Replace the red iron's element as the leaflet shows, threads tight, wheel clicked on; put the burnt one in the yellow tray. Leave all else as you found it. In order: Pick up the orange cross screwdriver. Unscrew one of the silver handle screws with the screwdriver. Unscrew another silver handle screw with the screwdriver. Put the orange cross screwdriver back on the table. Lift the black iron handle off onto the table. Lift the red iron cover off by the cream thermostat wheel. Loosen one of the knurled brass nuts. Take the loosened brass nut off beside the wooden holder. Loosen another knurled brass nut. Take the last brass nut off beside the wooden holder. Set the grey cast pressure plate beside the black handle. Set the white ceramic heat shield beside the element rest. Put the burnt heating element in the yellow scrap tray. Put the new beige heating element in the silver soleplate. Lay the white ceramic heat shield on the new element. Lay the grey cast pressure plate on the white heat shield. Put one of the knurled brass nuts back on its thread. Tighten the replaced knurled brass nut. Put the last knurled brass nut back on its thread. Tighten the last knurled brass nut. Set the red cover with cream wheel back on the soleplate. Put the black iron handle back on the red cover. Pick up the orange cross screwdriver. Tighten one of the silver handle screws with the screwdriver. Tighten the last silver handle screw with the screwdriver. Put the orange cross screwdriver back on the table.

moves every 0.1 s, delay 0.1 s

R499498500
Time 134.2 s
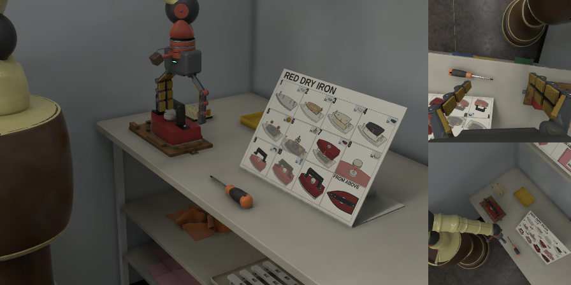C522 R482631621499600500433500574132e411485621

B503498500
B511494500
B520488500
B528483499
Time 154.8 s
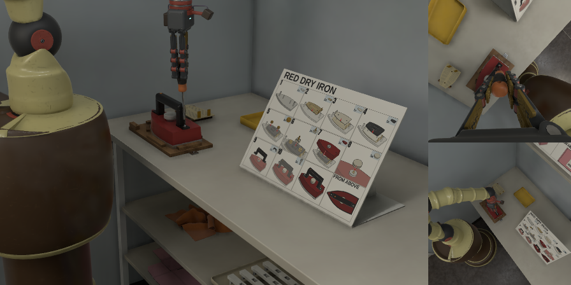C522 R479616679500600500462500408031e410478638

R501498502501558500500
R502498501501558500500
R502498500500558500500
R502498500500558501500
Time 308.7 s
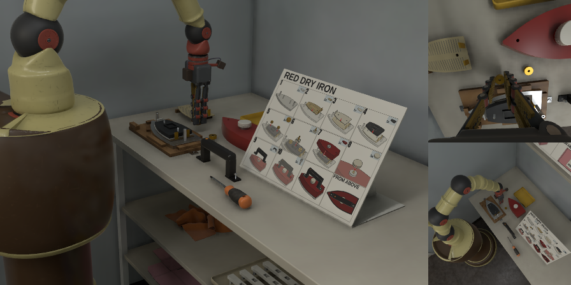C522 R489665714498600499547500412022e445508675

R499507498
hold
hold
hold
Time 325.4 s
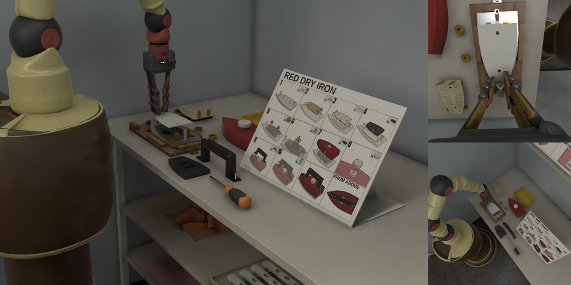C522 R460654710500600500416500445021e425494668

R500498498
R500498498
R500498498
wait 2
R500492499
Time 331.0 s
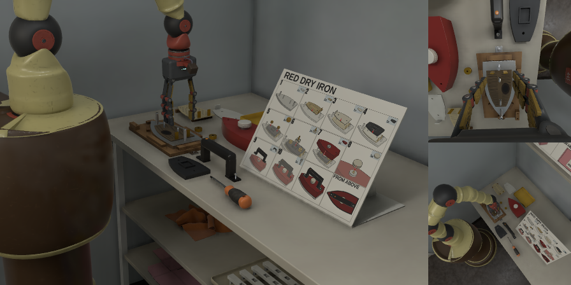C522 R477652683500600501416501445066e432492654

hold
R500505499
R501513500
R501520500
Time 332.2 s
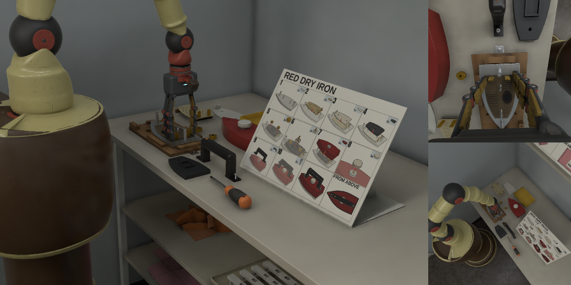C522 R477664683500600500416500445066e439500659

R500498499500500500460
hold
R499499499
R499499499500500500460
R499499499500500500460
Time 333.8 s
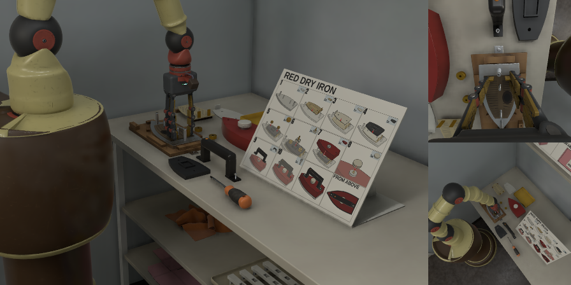C522 R477663683500600500416500445050e438499658

R507465502
R522470507
R539482512
R554492517
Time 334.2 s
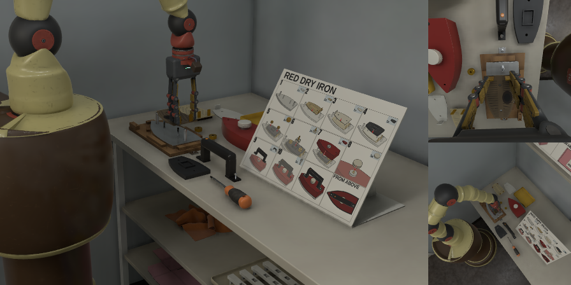C522 R481650685500600500416500445050e433493655

R561496519
R563498519
R562497518
R561497518
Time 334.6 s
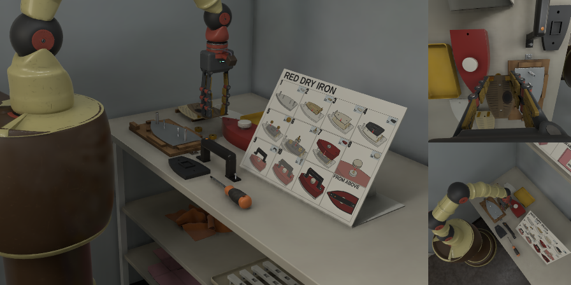C522 R507649693498600499416498445050e447500659

R561497519
R560500519
R559504519
R557510518
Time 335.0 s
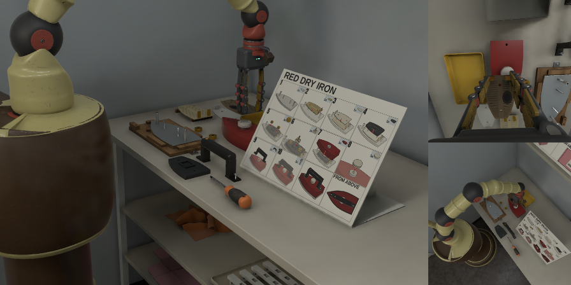C522 R537649702498600499416498445050e466516666

R552515516
R537513512
R522508507
R508501503
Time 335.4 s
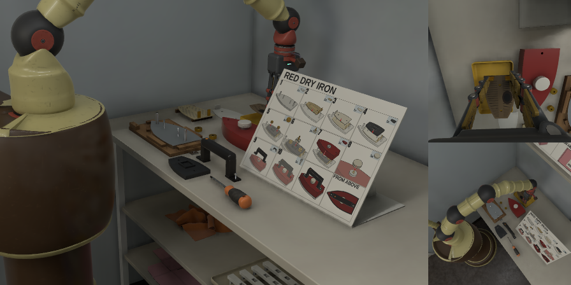C522 R556655708498600499416498445050e476530669

R500499501
hold
hold
hold
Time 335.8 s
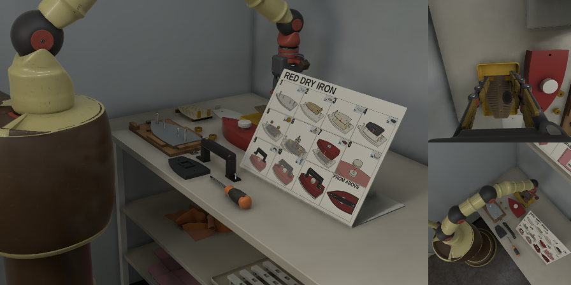C522 R559656709500600500416500445050e477532669

hold
R498497501
hold
R498498501
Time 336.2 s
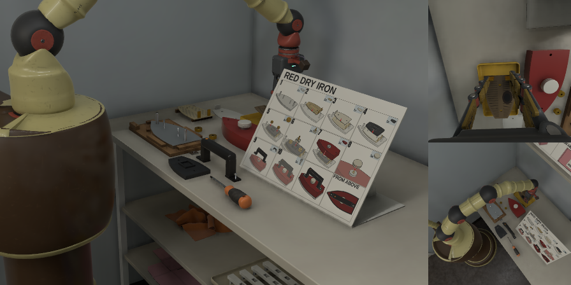C522 R559656709500600500416500445050e477532669

hold
hold
hold
R499505500
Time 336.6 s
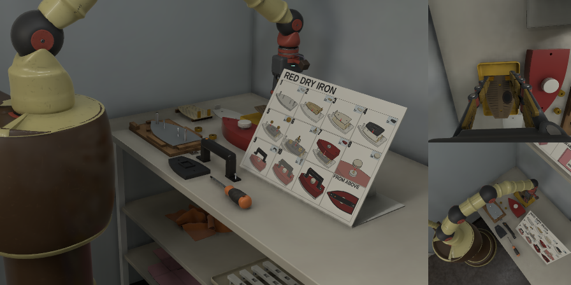C522 R559656709500600500416500445050e477532670

R501514501
R501523501
R500526501
R499520500
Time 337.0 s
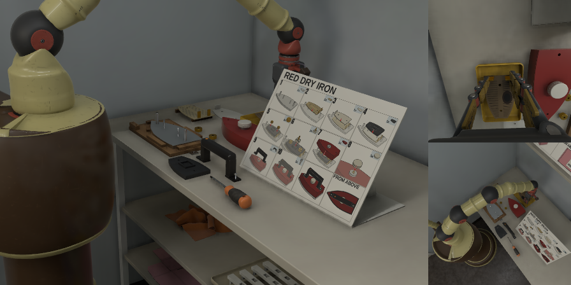C522 R559664710499600500416499445050e479536670

R499510499
R498502499
hold
hold
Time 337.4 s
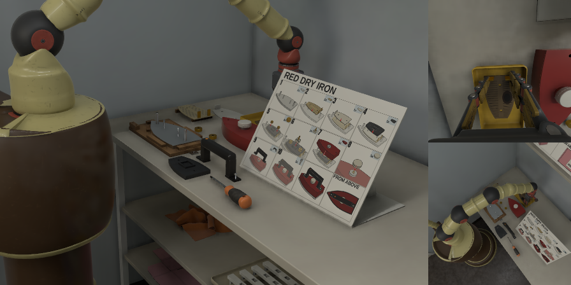C522 R559669710500600500416500445050e480540671

hold
R499498500500500500514
hold
hold
hold
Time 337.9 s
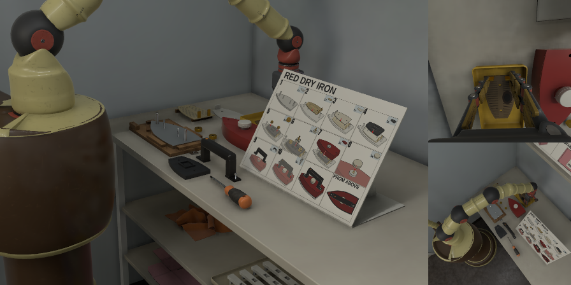C522 R559669710500600500416500445050e480540671

hold
hold
hold
hold
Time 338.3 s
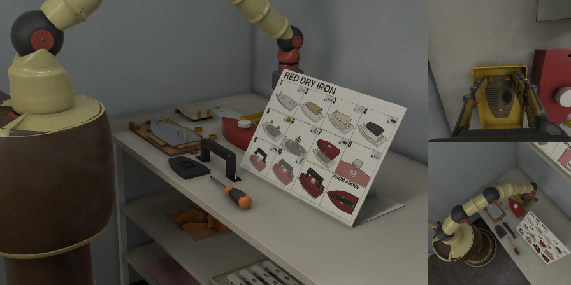C522 R559669710500600500416500445064e480540671

R498492500
R497484501
R489475505
R478472509
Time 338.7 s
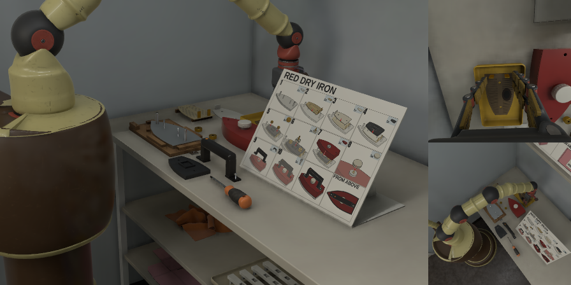C522 R559665710500600500416500445064e479538671

R464476516
R453484522
R446491525
R444494526
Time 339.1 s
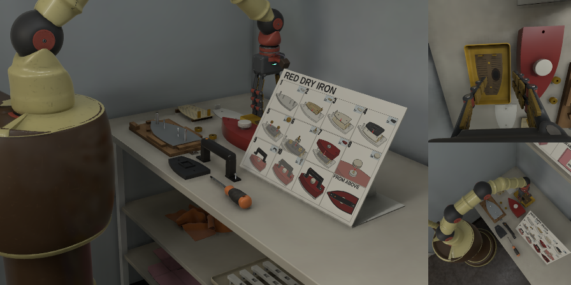C522 R542657718501600500416500445064e470526673

R443497526
R444498526
R444498526
R444498525
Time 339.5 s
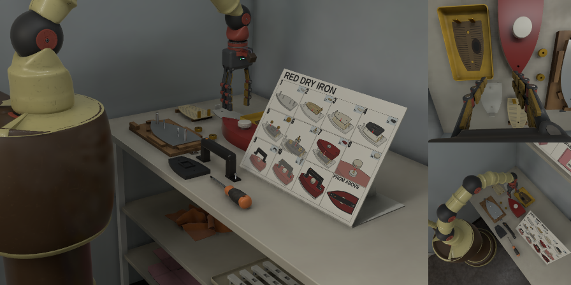C522 R518656730501600500416500445064e457517679

R447498524
R452498521
R465498516
R479498509
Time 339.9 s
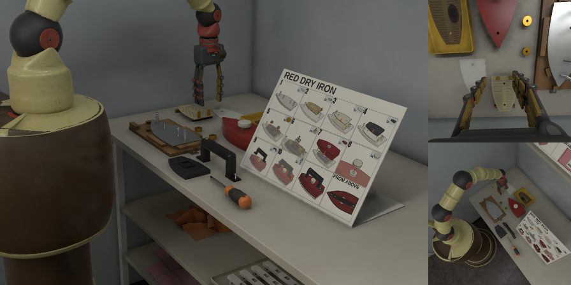C522 R496655740501600499416500445064e445512685

R491499502
hold
hold
R500498499
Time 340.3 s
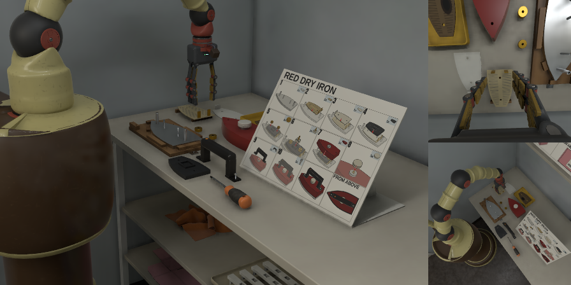C522 R493656742500600499416500445064e443511686

hold
hold
hold
R501498498
hold
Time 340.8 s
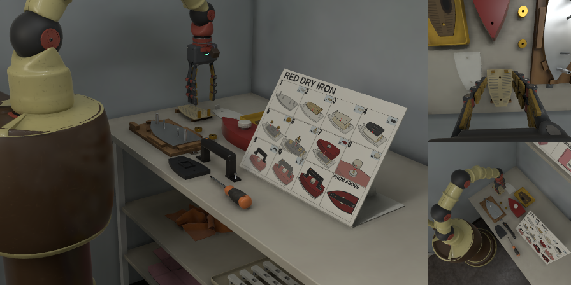C522 R493656742500600499416500445064e443511686

hold
hold
R499505498
R500513497
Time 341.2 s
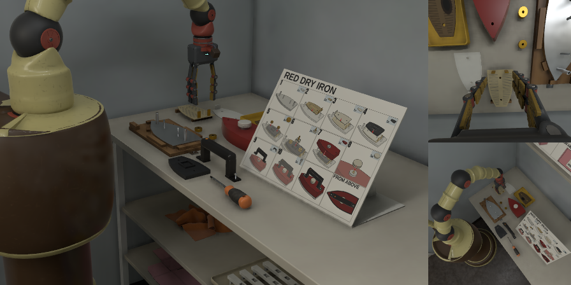C522 R493655742500600500416500445064e443511686

R500521497
R500524499
R499518499
R500510499
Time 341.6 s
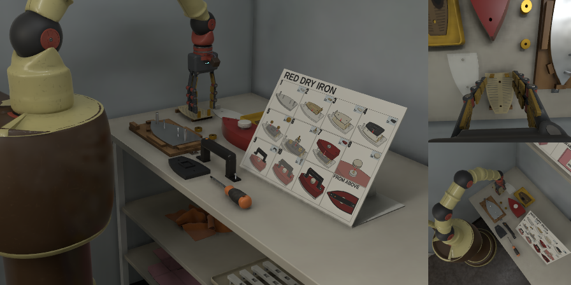C522 R493665741499600499416499445064e446518689

hold
hold
R500498498501500500460
R500499498501500500460
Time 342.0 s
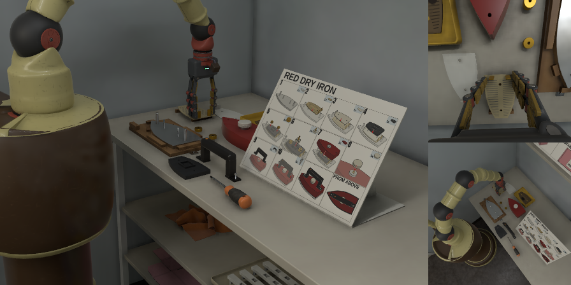C522 R493667741500600500416500445064e446518689

R500499499500500500460
hold
R499498499500500500460
R499498498500500500460
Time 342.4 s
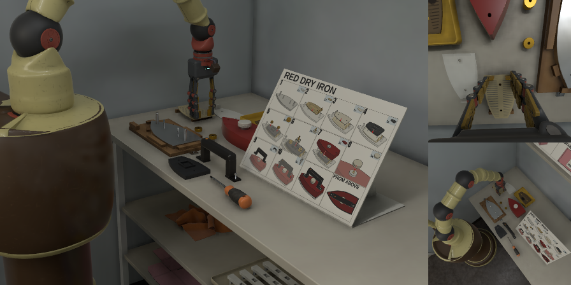C522 R493667741500600500416500445051e446518689

R500498499500500500490
R500498499500500500490
R500498499500500500490
hold
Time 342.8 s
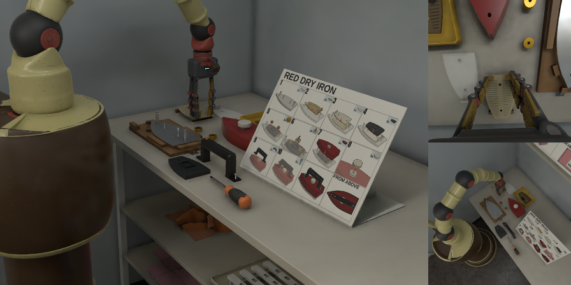C522 R493667741500600500416500445050e446518689

hold
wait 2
R500491498
R499483495
R496476484
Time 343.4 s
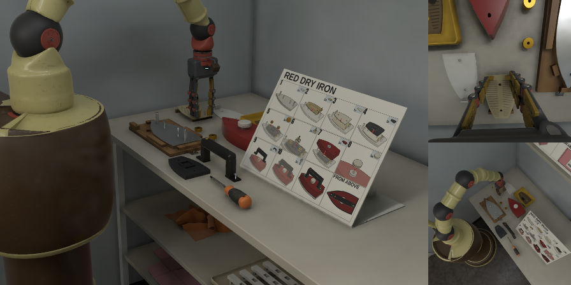C522 R493666741500600499416500445050e446518689

R492474471
R488475456
R485480444
R485483439
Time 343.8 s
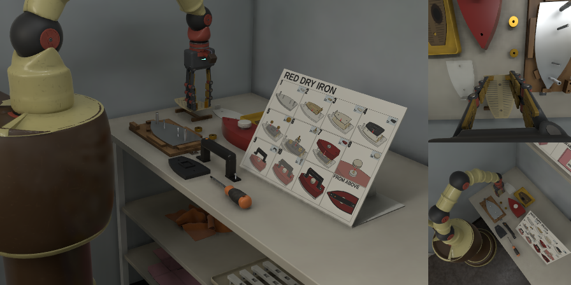C522 R489655727500600500416501445050e439504676

R484485438
R484488437
R484492437
R485500443
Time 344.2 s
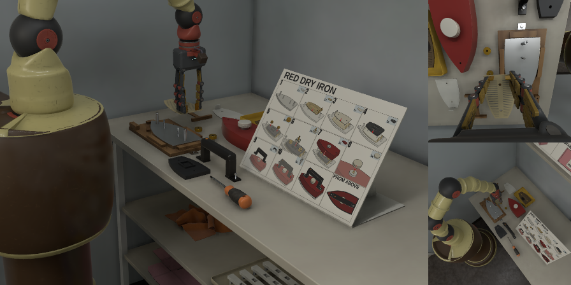C522 R482650703500600501416501445050e434496663

R488507453
R493510472
R497509488
R499505496
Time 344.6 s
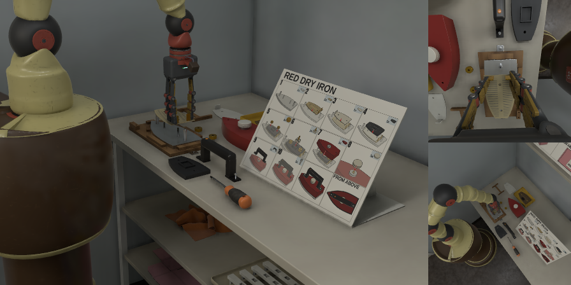C522 R477652684500600501416500445050e432493654

R500501499
hold
R499498499
hold
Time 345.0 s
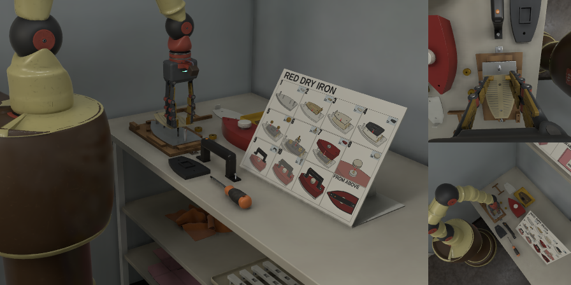C522 R477654683500600499416499445050e433494655

R500501499
R500504500501501500500
R499505500
R499505499
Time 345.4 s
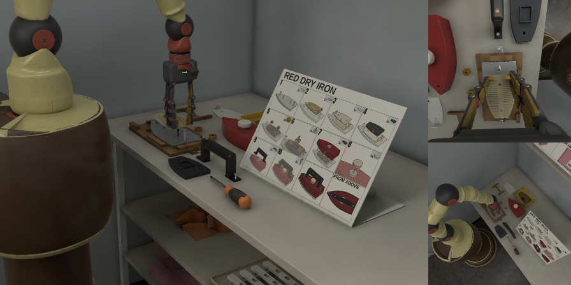C522 R477655683500600500416500446050e434494655

R499505498
R499503499
hold
R500499499
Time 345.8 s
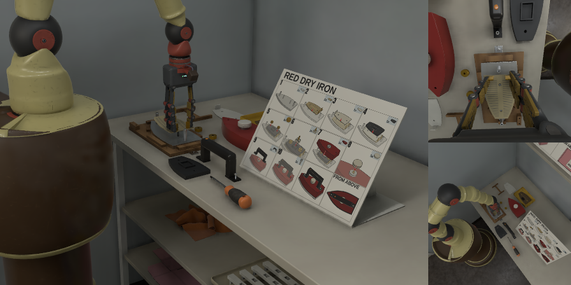C522 R477657683500600500416500446050e435496656

hold
hold
R500502499
R500506499
R500510499
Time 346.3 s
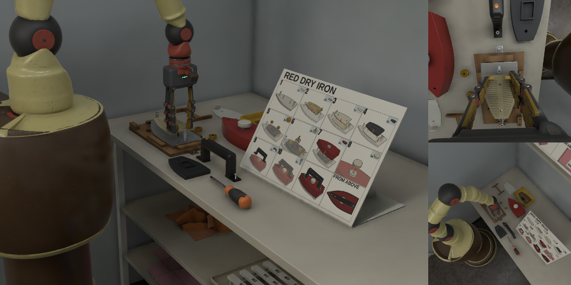C522 R477659683500600500416500446050e436496656

R500512499
R499510499
R499505499
hold
